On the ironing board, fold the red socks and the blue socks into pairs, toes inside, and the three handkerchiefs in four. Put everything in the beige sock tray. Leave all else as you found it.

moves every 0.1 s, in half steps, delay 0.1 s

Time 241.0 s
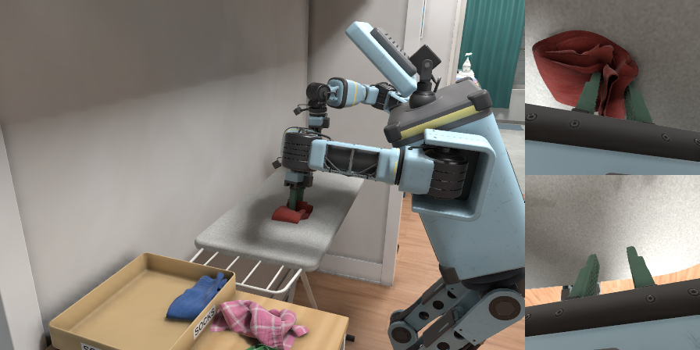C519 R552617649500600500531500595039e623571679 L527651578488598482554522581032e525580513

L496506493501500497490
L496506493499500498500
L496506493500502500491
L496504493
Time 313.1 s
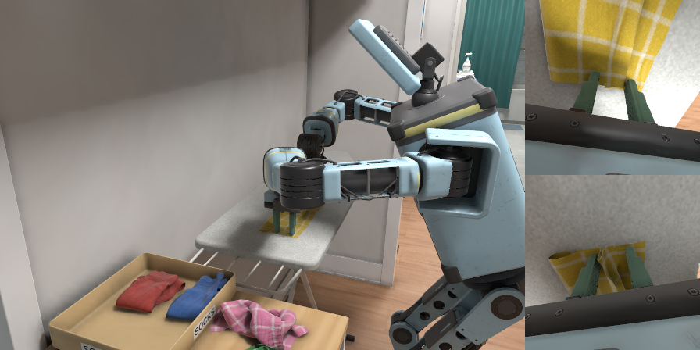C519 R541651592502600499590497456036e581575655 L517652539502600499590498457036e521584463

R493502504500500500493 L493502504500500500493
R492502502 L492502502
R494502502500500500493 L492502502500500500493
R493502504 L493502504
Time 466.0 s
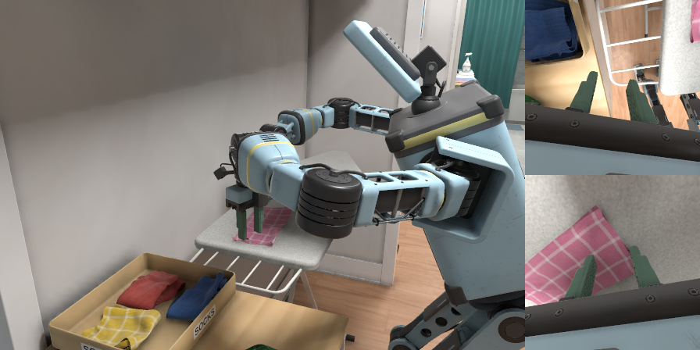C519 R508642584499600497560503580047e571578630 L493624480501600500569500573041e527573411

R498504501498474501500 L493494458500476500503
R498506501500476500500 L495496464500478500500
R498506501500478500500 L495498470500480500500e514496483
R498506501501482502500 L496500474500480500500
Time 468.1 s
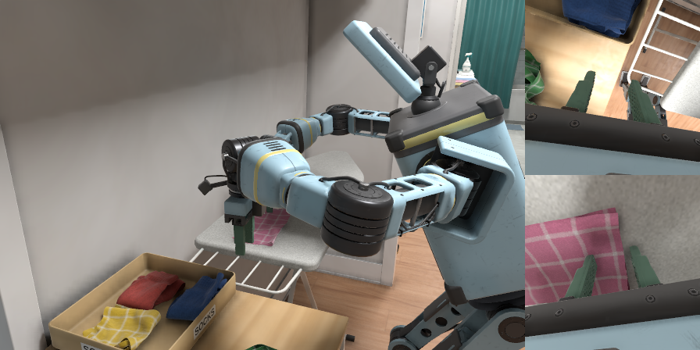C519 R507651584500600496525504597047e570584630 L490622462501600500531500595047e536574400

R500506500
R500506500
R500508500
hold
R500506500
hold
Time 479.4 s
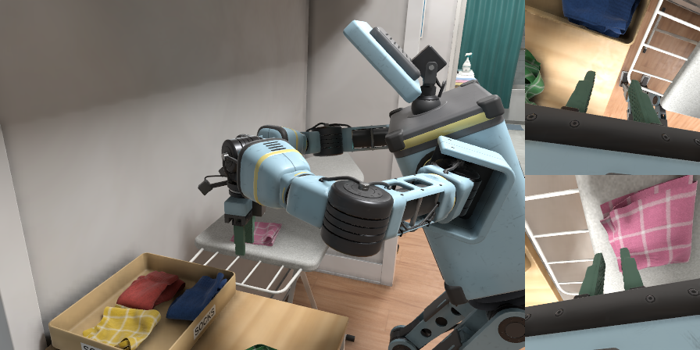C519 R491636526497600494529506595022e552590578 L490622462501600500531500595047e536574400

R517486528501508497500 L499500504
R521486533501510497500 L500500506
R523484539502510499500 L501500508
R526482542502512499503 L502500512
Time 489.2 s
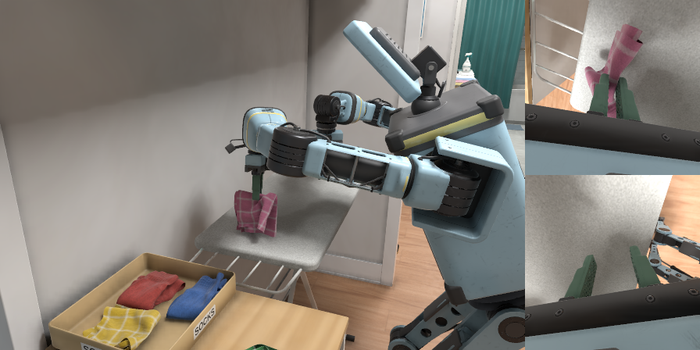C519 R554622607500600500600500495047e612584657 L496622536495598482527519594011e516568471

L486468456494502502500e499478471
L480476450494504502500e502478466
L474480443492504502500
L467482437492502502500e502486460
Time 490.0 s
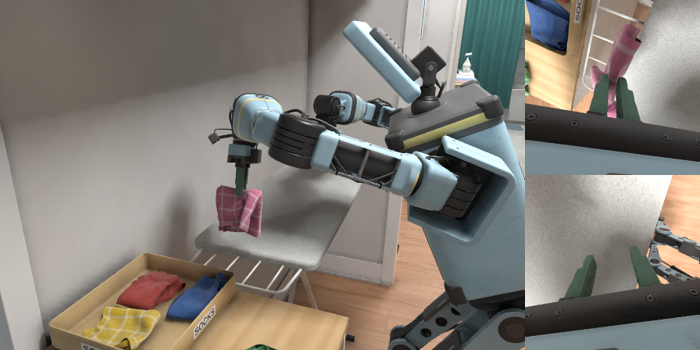C519 R554622607500600500600500495047e612584657 L484610511491596473530529591011e517558455

L449490420492504502500
L449492420492504502500
L451492419492504502500
L456494422492504502500e510498459
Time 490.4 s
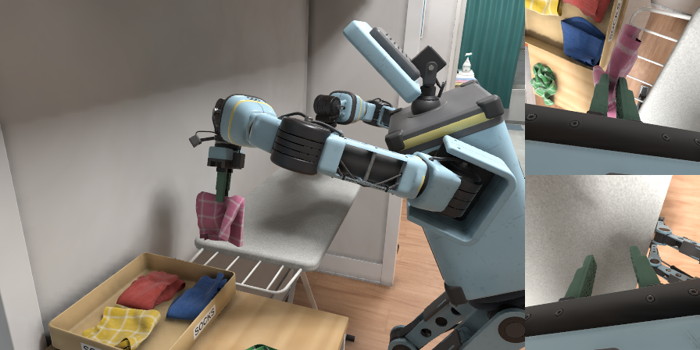C519 R554622607500600500600500495047e612584657 L473608494489594468532534588011e518558445

L462496426493502504500e508496466
L466498431493502504500e508502466
L466500433492502502500e507504470
L469502436494502502500e505504475
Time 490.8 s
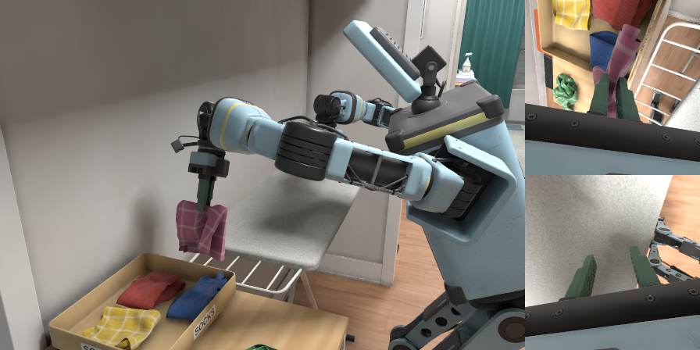C519 R554622607500600500600500495047e612584657 L465607479486592464533539586011e520558436

L470502440495502504500
L474504443495502504500
L474504445494500502500
L476506451494500502500
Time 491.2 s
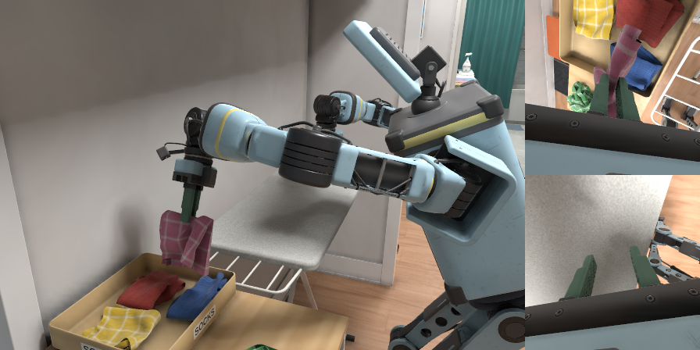C519 R554622607500600500600500495047e612584657 L458608463484590460534543583011e521560431

L479506454494502502500
L482506457
L483506461497500503500
L485506465497500503500e505502488
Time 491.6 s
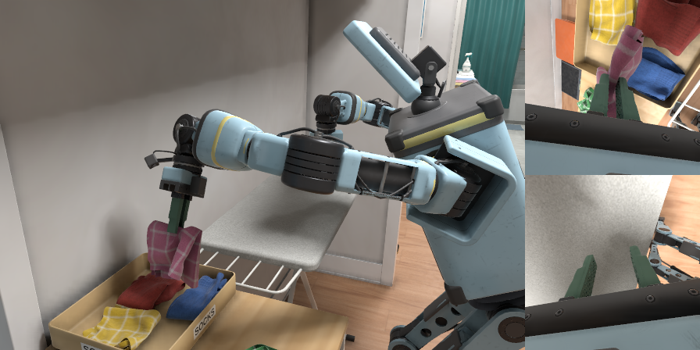C519 R554622607500600500600500495047e612584657 L453609453483589457534546582011e522562427

L486506469496502501500e504498492
L486504471
L487502473498500501500
L490506476496500501500
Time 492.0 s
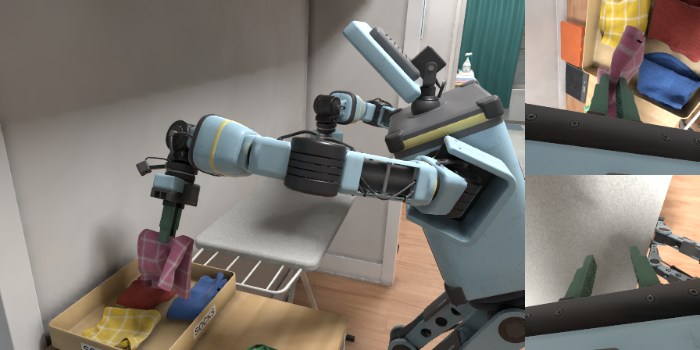C519 R554622607500600500600500495047e612584657 L450610446481587455534549580011e523562425

L491506478
L491504478
L491504480499500503500
L496504489
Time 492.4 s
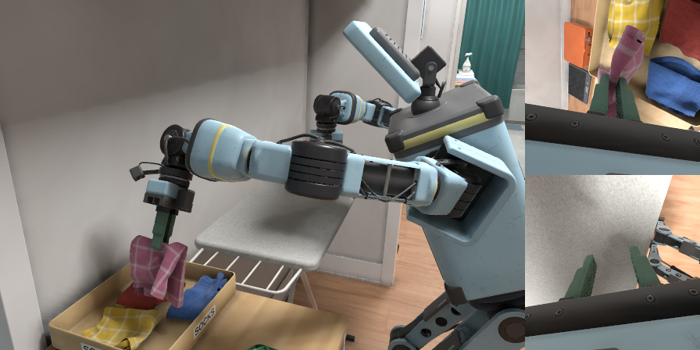C519 R554622607500600500600500495047e612584657 L448611440481587454534550580011e523563424

hold
hold
hold
hold
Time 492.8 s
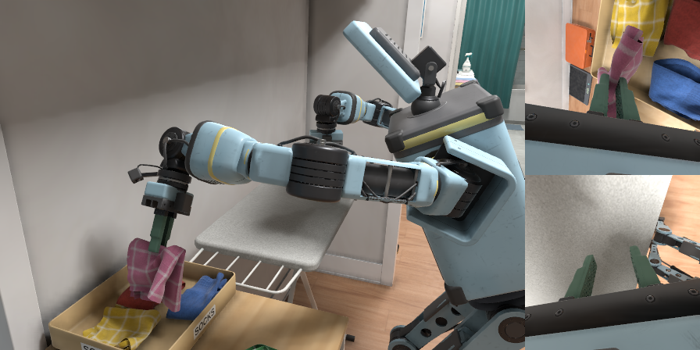C519 R554622607500600500600500495047e612584657 L447612439480586453534551579011e523564423

hold
hold
hold
hold
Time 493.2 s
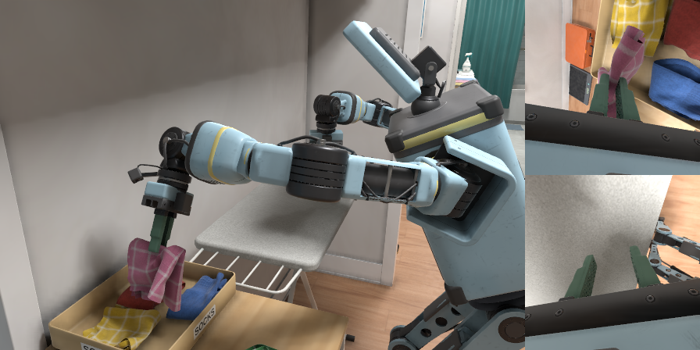C519 R554622607500600500600500495047e612584657 L447612439480586453534551579011e523564423

hold
hold
hold
hold
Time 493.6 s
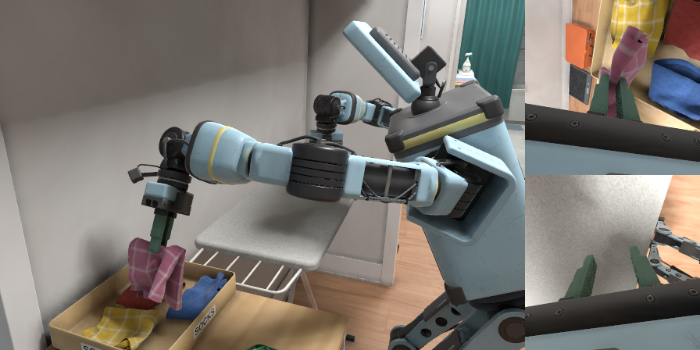C519 R554622607500600500600500495047e612584657 L447612439480586453534551579011e523563423

hold
L498500492
L493500485
L492500482
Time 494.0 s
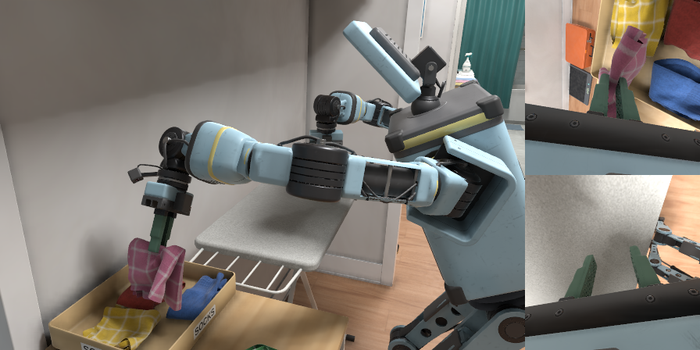C519 R554622607500600500600500495047e612584657 L447612438480586453534551579011e523564423

L494502481498500501500
L493504477
L492504475498500501500
L492506473498500501500
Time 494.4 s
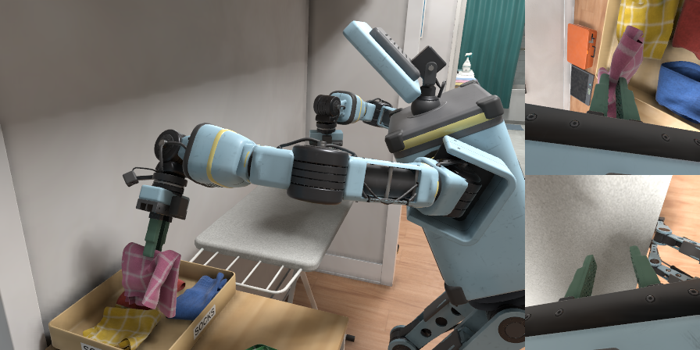C519 R554622607500600500600500495047e612584657 L445612434480586452533552579011e523564422

L489508472498500501500
L488512470496500501500
L488514470e499502498
L488518470498500501500
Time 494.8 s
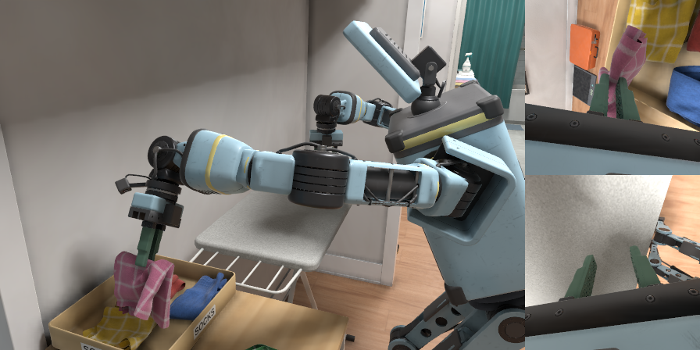C519 R554622607500600500600500495047e612584657 L443614428480585451533553578011e524566421

L486522471
L488534468498500501500
L489540472
L492548482
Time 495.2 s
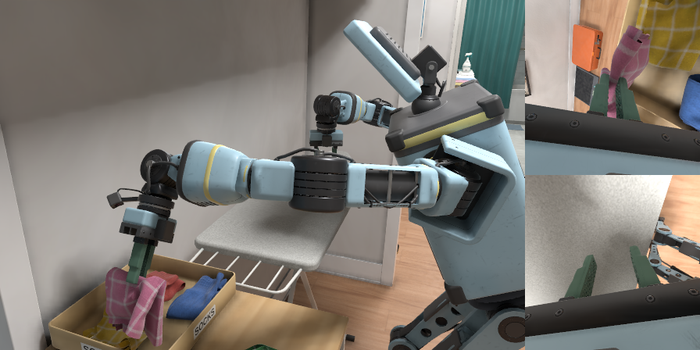C519 R554622607500600500600500495047e612584657 L440619421479584450533554577011e523568420

L496548493
L504546511
L513544527
L515542535e501504502
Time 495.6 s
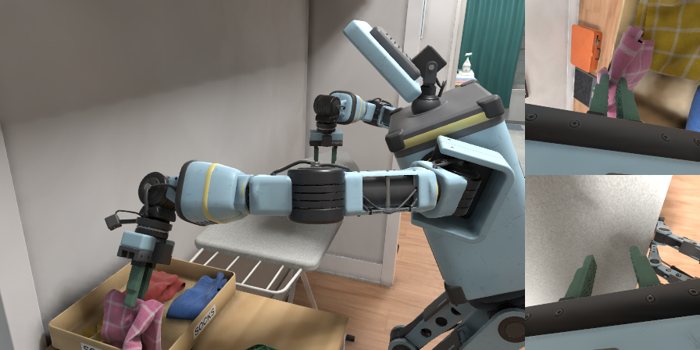C519 R554622607500600500600500495047e612584657 L439629419479584450533554577011e523573420

L515542533
L514536531500500500500
L513534527498500501500
L510532526
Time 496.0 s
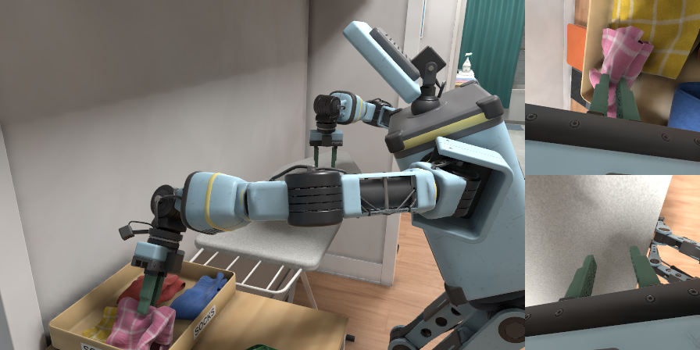C519 R554622607500600500600500495047e612584657 L443639426479584449533555577011e522575421

L510530524498500501500
L509526522
L509520520
L508518518
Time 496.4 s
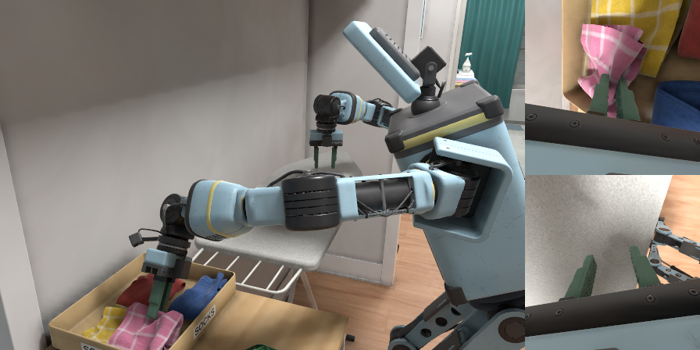C519 R554622607500600500600500495047e611584657 L445645432478583448532556576011e521578423

L507516517498500501500
L507514515
L506512513
L506510511
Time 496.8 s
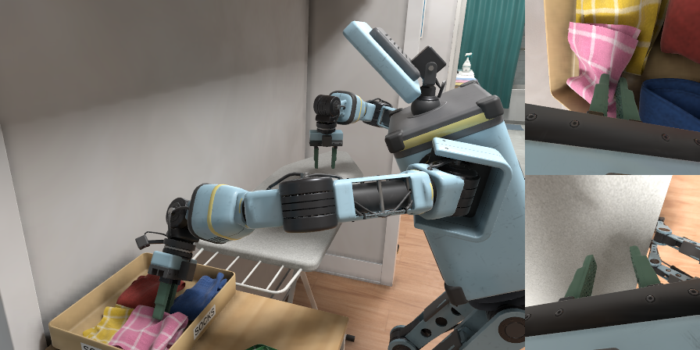C519 R554622607500600500600500495047e611584657 L447649435478582447532557576011e520579424

L503508510
L502504506
L501502502
hold
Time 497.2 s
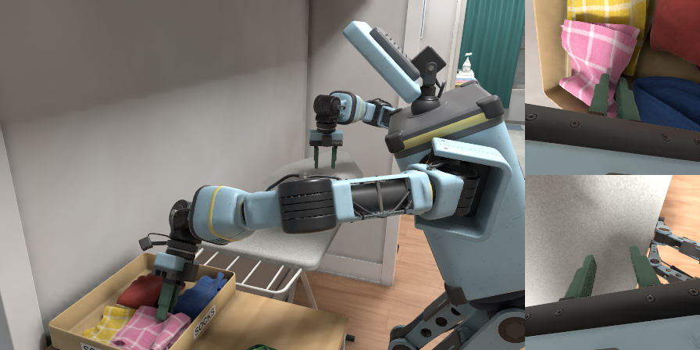C519 R554622607500600500600500495047e611584657 L448651437478582447532557576011e520580425

hold
hold
L501496502
L502494506
L505492509499500503500
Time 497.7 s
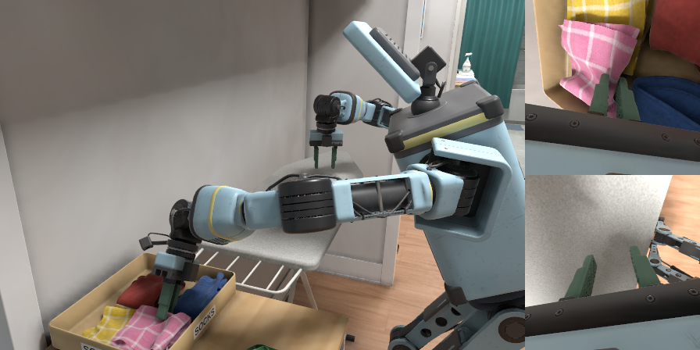C519 R554622607500600500600500495047e611584657 L448650438478582447532557576011e520580425

L506490511
L506490513
L507492517
L506494519
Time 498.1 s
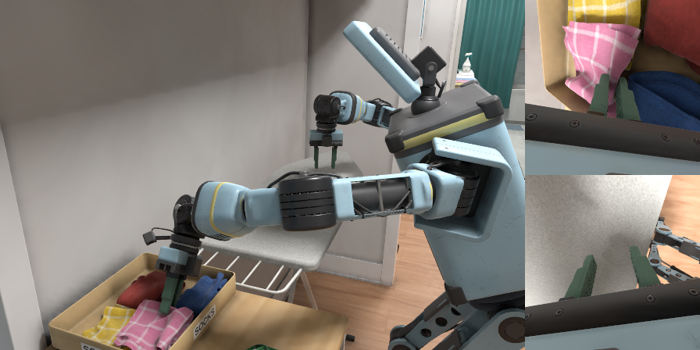C519 R554622607500600500600500495047e612584657 L449649440477582447532558575011e520579425

L505496517
L504498513
L502500508e498492507
L501500504
